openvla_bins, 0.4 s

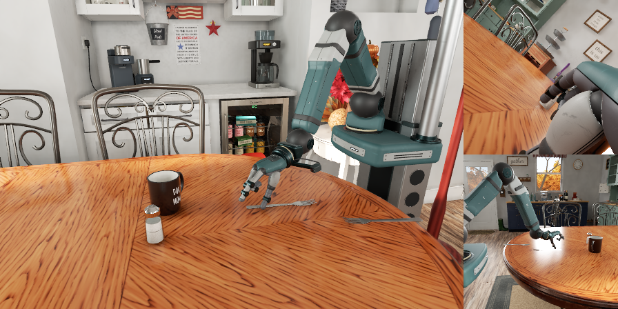R 56 117 742, -40 91 -8, -62 -33 -71, 53, tips 15 1 124, 15 93 126, 6 44 74. Camera 395, -2 -94 -33

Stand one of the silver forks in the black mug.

129 113 173 128 142 133 140 128 128 128 128 128 128 128 128 128
